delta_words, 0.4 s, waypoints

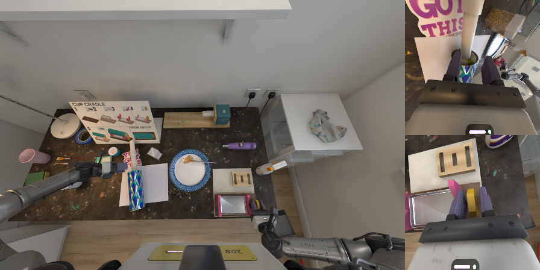R 282 780 -82, -1 65 76, 100 0 1, 28. L -445 775 105, 71 67 19, 65 -74 18, 43. Base. Head 0 69. Camera 864, 0 93 36, 100 0 0

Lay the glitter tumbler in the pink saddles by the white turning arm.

R left 3 up 45 near 3 ccw 1 L right 18 down 33 away 4 tipaway 0 B500500500
